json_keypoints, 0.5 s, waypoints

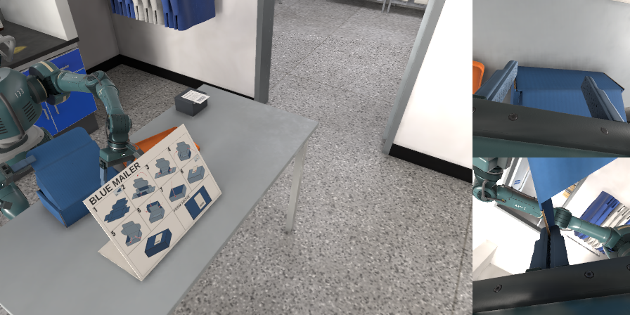R 441 -91 216, 2 100 2, -70 3 -71, 2. L 621 77 107, -2 -30 -95, -3 -95 30, 89. Base. Camera 1485 -365 964, -46 60 -66, 79 61 0
{"right": {"points": [437.6, -211.4, 214.1, 448.2, -91.7, 223.9, 432.9, -91.1, 208.3]}, "left": {"points": [623.0, 113.8, 221.7, 619.1, 25.2, 124.1, 622.8, 129.4, 90.7]}, "base": [0.0, 0.0, 0.000]}

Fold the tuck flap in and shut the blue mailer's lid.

{"right": {"points": [437.5, -211.4, 214.8, 447.2, -91.7, 223.0, 433.2, -91.2, 208.8]}, "left": {"points": [617.3, 51.5, 174.6, 614.4, -37.1, 76.9, 617.3, 67.1, 43.6]}, "base": [0.0, -0.2, 0.000]}
